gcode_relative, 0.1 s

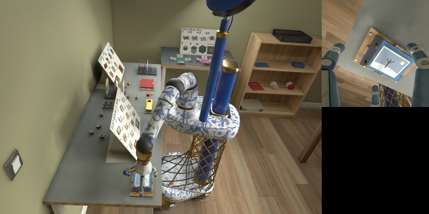R 219 585 66, 2 1 -100, 20 -98 -1, 142, tips 0 -78 147, 68 39 147, -69 40 147. Base. Camera 67 1292 1060, 10 -80 -59, -98 -17 7

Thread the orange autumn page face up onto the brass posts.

G91 G1 X0.4 Y-14.4 Z10.0 A1.0 B-0.6 C2.1 S121.7
M100 (thumb) 0.0 1.4 0.2
M100 (index) -3.0 -2.2 0.2
M100 (middle) 2.5 -1.5 0.2
